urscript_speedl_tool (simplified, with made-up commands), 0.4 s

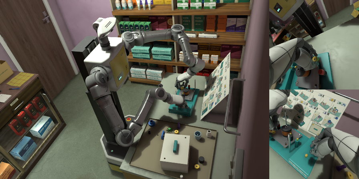R 117 1106 1059, 14 95 26, 98 -9 -19, 5, tips 17 40 134, 26 61 136, 7 61 135, -11 44 71. L 163 1118 1254, 0 100 -1, 100 0 -3, 18, tips 16 -34 134, 25 -68 135, 7 -69 135, -11 -44 66. Base. Camera 1168, -12 65 75, 98 18 0

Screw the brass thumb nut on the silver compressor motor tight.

right: speedl(in_tool([-0.001, -0.001, -0.001, 0.00, 0.00, 0.00]), a=5)
right: rq_move(221)
right: set_thumb([0.000, 0.000, 0.000])
right: set_index([0.000, 0.000, 0.000])
right: set_middle([0.000, 0.000, 0.000])
right: set_ring([0.000, 0.000, 0.000])
left: speedl(in_tool([-0.004, -0.002, -0.001, 0.01, -0.01, 1.22]), a=5)
left: rq_move(245)
left: set_thumb([0.000, 0.016, 0.003])
left: set_index([-0.001, -0.002, 0.000])
left: set_middle([0.000, -0.006, 0.001])
left: set_ring([0.000, -0.001, -0.001])
set_base([0.000, 0.000, 0.000])
